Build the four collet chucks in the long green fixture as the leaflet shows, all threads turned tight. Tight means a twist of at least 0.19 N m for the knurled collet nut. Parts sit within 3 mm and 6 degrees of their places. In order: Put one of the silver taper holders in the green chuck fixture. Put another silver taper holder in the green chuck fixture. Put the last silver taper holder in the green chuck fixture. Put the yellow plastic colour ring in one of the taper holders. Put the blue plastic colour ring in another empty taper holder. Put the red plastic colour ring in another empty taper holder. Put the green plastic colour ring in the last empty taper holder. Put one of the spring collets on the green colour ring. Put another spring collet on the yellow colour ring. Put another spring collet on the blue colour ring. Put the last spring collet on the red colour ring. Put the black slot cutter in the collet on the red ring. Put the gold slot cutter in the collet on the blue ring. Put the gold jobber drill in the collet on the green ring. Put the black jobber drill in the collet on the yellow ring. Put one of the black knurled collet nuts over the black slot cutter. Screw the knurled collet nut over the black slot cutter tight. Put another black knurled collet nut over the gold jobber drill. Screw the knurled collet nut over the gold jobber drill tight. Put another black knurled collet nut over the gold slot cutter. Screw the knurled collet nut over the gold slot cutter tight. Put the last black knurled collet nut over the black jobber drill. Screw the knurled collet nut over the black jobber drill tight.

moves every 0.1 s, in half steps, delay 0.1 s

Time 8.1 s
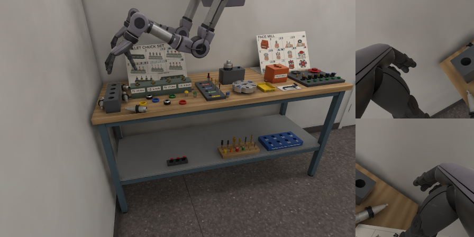C530 R405566607500600500402500481096t515488623i526605624m505606625r484606622l460602603e502550614 L432567491500600500598500519096t515512623i526395624m505394625r484394622l460398603e523553522

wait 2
Rr501490501l500498501
Rr504458494l505476507
Rr505437467l511447495
Rr503450447l512440467
Rr501478458l507462454
Rr500496480l501490466
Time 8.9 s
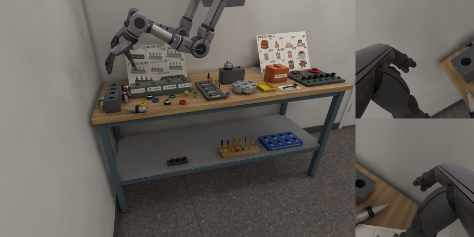C530 R405566607500600500402500481096t515488623i526605624m505606625r489543590l472548597e502550614 L432567491500600500598500519096t515512623i526395624m505394625r484394622l460398603e523553522

Rr500499493l499502485
Rr500500495l500501494
Rr500501496 B500501503
B500504511
Rl500500499 B500508523
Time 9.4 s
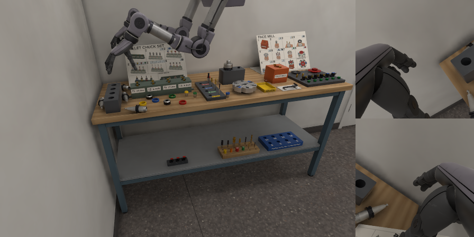C530 R405566607500600500402500480096t515488623i526605624m505606625r489540567l473538560e502550613 L432567491500600500598500520096t515512623i526395624m505394625r484394622l460398603e524553522

B500512535
B500516545
B501519554
B501522560
B500524567
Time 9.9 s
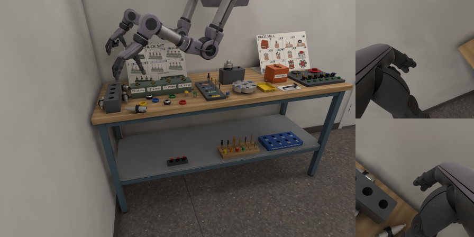C530 R405566578500600500406500467096t515488623i526605624m505606625r489540566l473538560e499550598 L448567467500600500594500533096t515512623i526395624m505394625r484394622l460398603e534553510

B500526573
B500527576
B500527578
B500527577
B500526576
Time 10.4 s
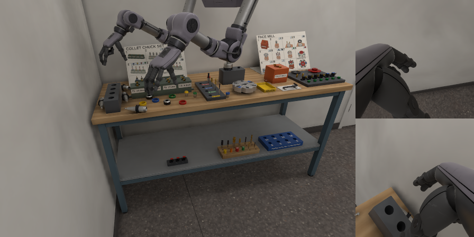C530 R415566521500600500419500442096t515488623i526605624m505606625r489540566l473538560e501550567 L487567427500600500581500558096t515512623i526395624m505394625r484394622l460398603e558553492

B500525571
B500523566
B500521560
B500518551
B500515541
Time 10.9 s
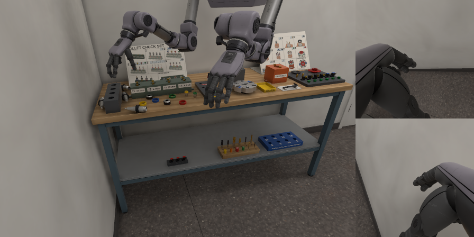C530 R440566473500600500437500423096t515488623i526605624m505606625r489540566l473538560e510550539 L534567401500600500563500577096t515512623i526395624m505394625r484394622l460398603e585553483

B501511530
B501507520
B500503509
hold
hold
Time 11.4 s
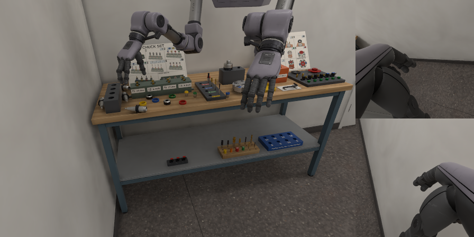C530 R453566456500600500445500417096t515488623i526605624m505606625r489540566l473538560e516550530 L554567394500600500555500583096t515512623i526395624m505394625r484394622l460398603e596553481

hold
hold
hold
R497500529503496509500t500501500i500499500m500499500
R494500560507492519500t500504501i500496501m500495500
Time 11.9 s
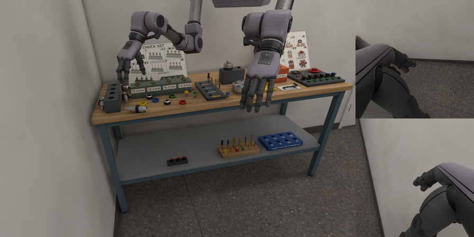C530 R452566457500600500445500417096t515488623i526605624m505606625r489540566l473538560e516550530 L553567394500600500555500583096t515512623i526395624m505394625r484394622l460398603e596553481

R493502587509488524500t500508501i499493501m500492500
R490504603511486530500t500510501i499491501m500490500
R490510614514484533500t500511500i499490500m500489500
R490522614515484535500t500510500i499490500m500489500
R491550605515484537500t500510500i499490500m500489500
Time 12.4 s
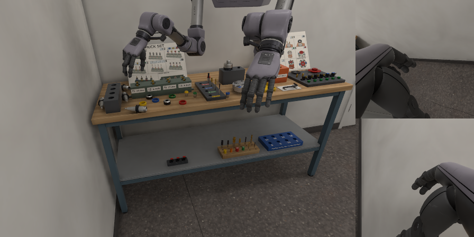C530 R449567484472596508457495410077t515501624i525592626m505593625r489540566l473538560e523559554 L553567394500600500555500583096t515512623i526395624m505394625r484394622l460398603e596552481

R494580589513484538500i499490500m500494500
R496604565513482538500t500506500i500496500m500495500
R498616547513482536500t500504500i500497500m500496500
R500618530513484536500t500509500i500497500m500495500r500500499l500500499
R503616520512486534500t499500500i500499500m500499500r500500501l500500501
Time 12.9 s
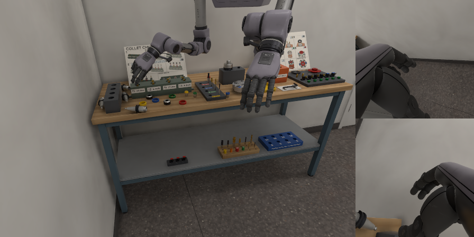C530 R446591504439578513474495404056t515511624i524582626m505582625r489540566l473538560e535560580 L553567394500600500555500583096t515512623i526395624m505394625r484394622l460398603e596552481

R503596509509488526500t500503500i500498500m500498500r500500501l500500501
R502578506507490521500t500498500i500501500m500501500l500500501
R501556502504492516500
R503546501505492513500m500501500r500500499l500500499
R502540499504494511500
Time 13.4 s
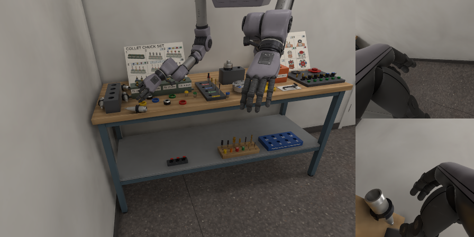C530 R446612506422562512484499401053t515513624i524581626m505581625r489540567l473538560e534559584 L553567394500600500555500583096t515512623i526395624m505394625r484394622l460398603e596552481

R500536500503494509500
R500524500
hold
hold
hold
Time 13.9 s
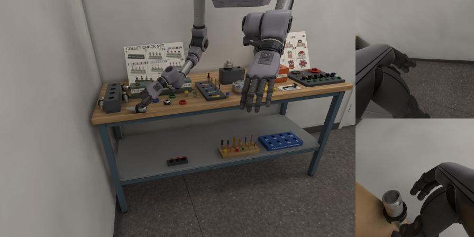C530 R446618506419557511487501401054t515513624i524582626m505582625r489540566l473538559e530559585 L553567394500600500555500583096t515512623i526395624m505394625r484394622l460398603e596552481

R500516500498500501500t500502500i500498500m500498500
R503532501t500505500i500495500m500495500
R503532501500498500500m500495500
R502526499t500505500i500495500m500495500
R500524500t500504500i499494500m500495500
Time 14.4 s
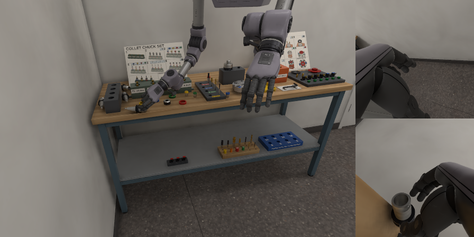C530 R447623506419557510488500401046t515516624i523578626m505577625r489540566l473538559e527559585 L553567394500600500555500583096t515512623i526395624m505394625r484394622l460398603e596553481

R500520500t500504500i499494500m500495500
R500512500t500504500i499494500m500495500
Rt500504500i499494500m500495500
Rt500504500i499493500m500495500
Rt500504500i499493500m500495500
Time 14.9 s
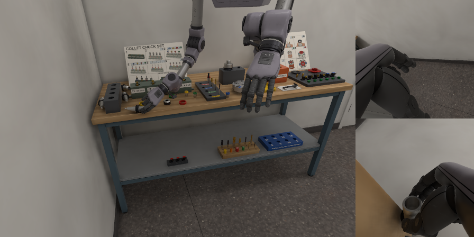C530 R447627506419557510488500401032t515522624i522569626m505570625r489540566l473538559e525560585 L553567394500600500555500583096t515512623i526395624m505394625r484394622l460398603e596553481

Rt500505500i500498499m500495500
Rt500504499i500496499m500498499
Rt501512497i499493498m500496498r500500498l500500498
Rt502519495i499489497m500492497r500500497
Rt502521494i499488496m500491496r500500497l500500497
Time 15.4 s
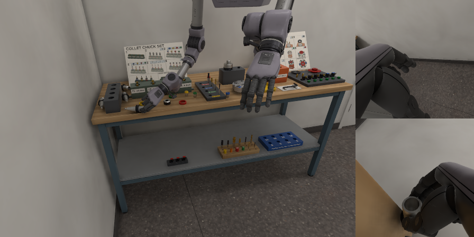C530 R447627506419557510488500401027t515524625i522565626m505566625r489540565l473538559e525560585 L553567394500600500555500583096t515512623i526395624m505394625r484394622l460398603e596553481

Rt502521494i499487496m500490496r500500497
Rr500500497l500500498
R500494500m500491497r500500497l500500498
R500486500r500500497l500500498
R502478499
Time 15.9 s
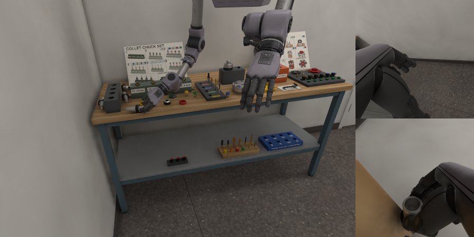C530 R447627506419557510488500401025t515525624i522565625m505566625r489540560l473538555e525559585 L553567394500600500555500583096t515512623i526395624m505394625r484394622l460398603e596553481

R502474499r500501498l500501498
R500468500
R499464498
R502462499r500501499l500501498
R502464499
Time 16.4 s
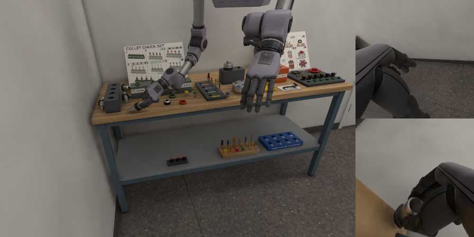C530 R447620506419558509488500401025t515525624i522565625m505565625r488541557l473538553e529559586 L553567394500600500555500583096t515512623i526395624m505394625r484394622l460398603e596553481

R499468498
R497470499r500501499l500501500
R500472500
R500476500
R500486500
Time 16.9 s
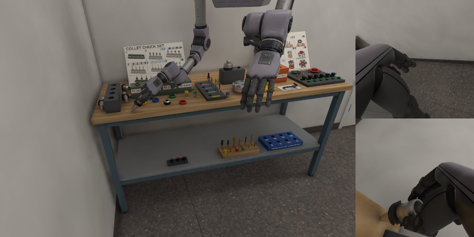C530 R447612506419558509488500401025t515525624i522565625m505565625r488543556l472540551e534559586 L553567394500600500555500583096t515512623i526395624m505394625r484394622l460398603e596553481

hold
hold
hold
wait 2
R497496499
hold
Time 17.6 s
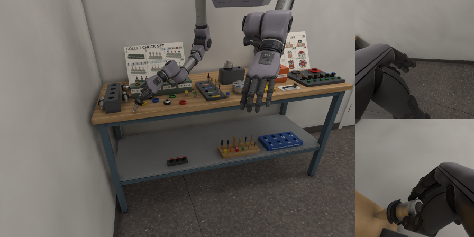C530 R447610506419558510488500401025t516525624i522565625m505565625r488543556l472540551e534559586 L553567394500600500555500583096t515512623i526395624m505394625r484394622l460398603e596553481

hold
R500498500501500502500
hold
R500494500t501525492i499486496m500490496
R500476500t502533488i499482494m500486494
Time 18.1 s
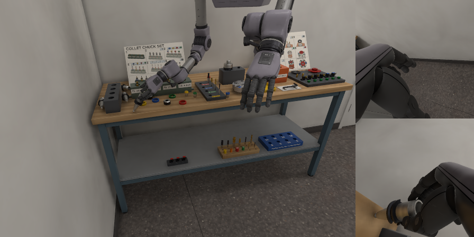C530 R447610506419557510488500401025t516525624i522565625m505565625r488543556l472540551e534559586 L553567394500600500555500583096t515512623i526395624m505394625r484394622l460398603e596553481

R499454498t502534487i498481494m500485493
R499436498
R502424499
R503420501
R500416500
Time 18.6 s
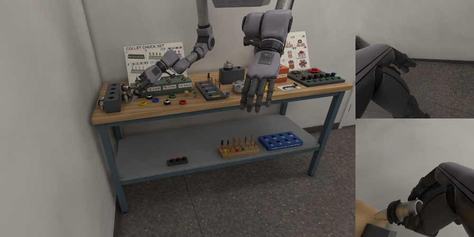C530 R447595506419558509488500401024t515526624i522565626m505565625r488543556l472540551e539558585 L553567394500600500555500583096t515512623i526395624m505394625r484394622l460398603e596553481

R499418498
R499422498
R500454500
hold
hold
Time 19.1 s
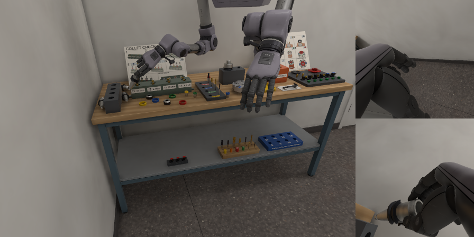C530 R447578506419557509488500401024t514526624i522565626m505565625r488543556l472540551e543558582 L553567394500600500555500583096t515512623i526395624m505394625r484394622l460398603e596553481

R500498500
B499501500
B494506500
B485516500
B474527499
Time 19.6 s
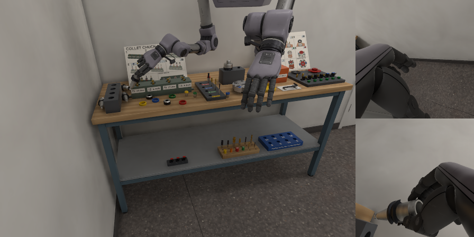C530 R450578507418557510488500401024t514526624i522565626m505565625r488543556l472540551e547558582 L557567395500600500555500583096t515512623i526395624m505394625r484394622l460398603e600552481

B466535499
B462539499
B462539500
B466535500
B474527500
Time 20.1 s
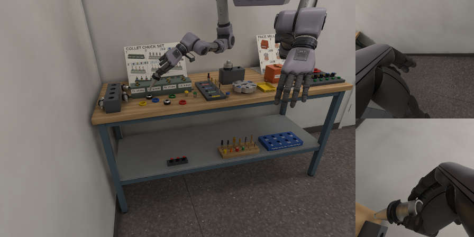C530 R479578512419557510488500401024t514526624i522565626m505565625r488543556l472540551e575558588 L585567400500600500555500583096t515512623i526395624m505394625r484394622l460398603e627553487

B484516499
hold
Rt504533487
hold
hold
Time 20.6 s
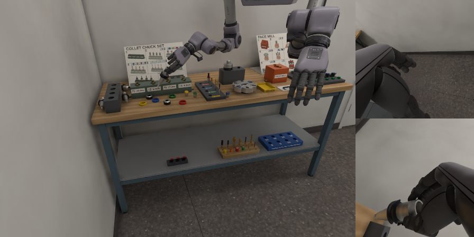C530 R484578514419557510488500401024t515526624i522565626m505565625r488543556l472540551e580558589 L590567401500600500556500583096t515512623i526395624m505394625r484394622l460398603e633553488

hold
hold
R507496525494514496500
R516496550490526491500
R517498560490530489500
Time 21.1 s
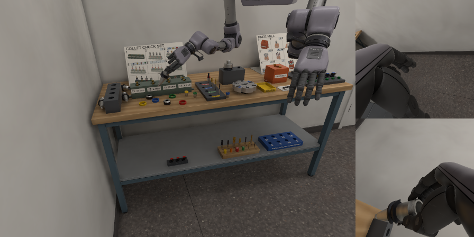C530 R485578517421560514481498402024t515526624i522565626m505565625r488543556l472540551e581558590 L590567401500600500556500583096t515512623i526395624m505394625r484394622l460398603e633553488

R516496558488532490500
R515494560488534490500
R518496562488534491500
R515496560488532491500
R515496560488532490500
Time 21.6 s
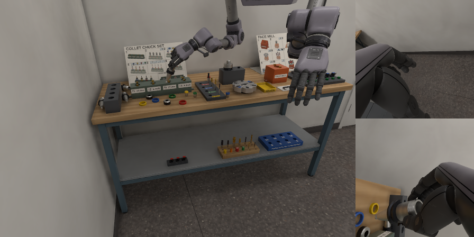C530 R491578536436571529449489415024t515526624i522565626m505565625r488543556l472540551e587554601 L590567401500600500556500583096t515512623i526395624m505394625r484394622l460398603e633552488

R515496560490532489500
R518496562490534489500
R516496562488534490500
R516496562488532490500
R516498562490532489500
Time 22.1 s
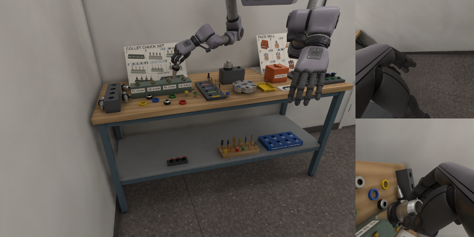C530 R496578552453580536427487433024t515526624i522565626m505565625r488543556l472540551e588551610 L590567401500600500556500583096t515512623i526395624m505394625r484394622l460398603e633552488

R516498562490534489500
R514498563490532489500
R514500563490532489500
R514504563490532489500
R515508559490532489500
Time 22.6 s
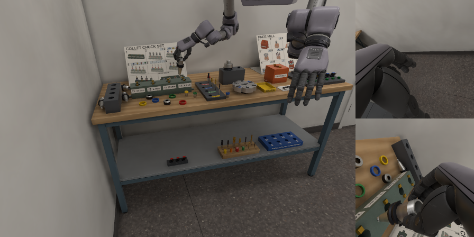C530 R502579571476590537407490463024t515526624i522565626m505565625r488543556l472540551e582542628 L590567401500600500556500583096t515512623i526395624m505394625r484394622l460398603e633552488

R511514549490528489500
R507518538493524492500
R503512520496514495500
hold
hold
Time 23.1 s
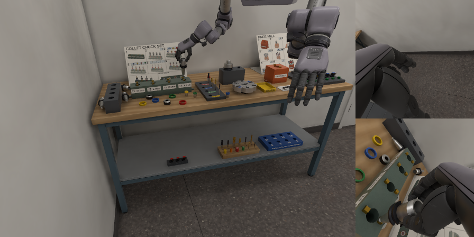C530 R504583579488593535402495480024t515526624i522565626m505565625r488543556l472540551e576536637 L590567401500600500555500583096t515512623i526395624m505394625r484394622l460398603e633553488

R498496501487508500500
R497496503476514498500
R497496503482508498500
R498496501
hold
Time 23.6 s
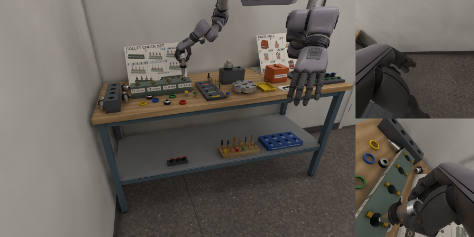C530 R504583579491597524401494487024t515526624i522565626m505565625r488543556l472540551e571530643 L590567401500600500556500583096t515512623i526395624m505394625r484394622l460398603e633552488

hold
R498496501500486500500
R500498500500472500500
R499496503500466500500
R501496502498466501500
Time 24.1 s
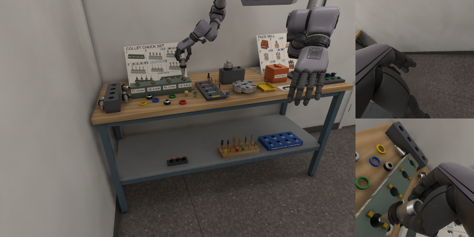C530 R504583579488597522404494474024t515526624i522565626m505565625r488543556l472540551e567525648 L590567401500600500556500583096t515512623i526395624m505394625r484394622l460398603e633552488

R501496502498468501500
R504500499500476500500
R502500495502486499500
R502500495500494500500
hold
